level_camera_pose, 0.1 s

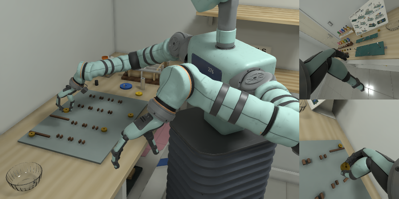R -356 718 1220, -1 100 0, -100 -1 -6, 18, tips 13 23 104, 19 55 105, 6 52 104. L -23 466 584, 0 100 0, 91 0 42, 81, tips 13 10 103, 18 -89 104, 3 -90 105. Base. Camera 828, 1 48 88, 100 -2 0
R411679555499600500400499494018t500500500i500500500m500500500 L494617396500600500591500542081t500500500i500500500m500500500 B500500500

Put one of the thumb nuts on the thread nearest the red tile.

R420680565500600500400500494003t503526490i498485494m499490495
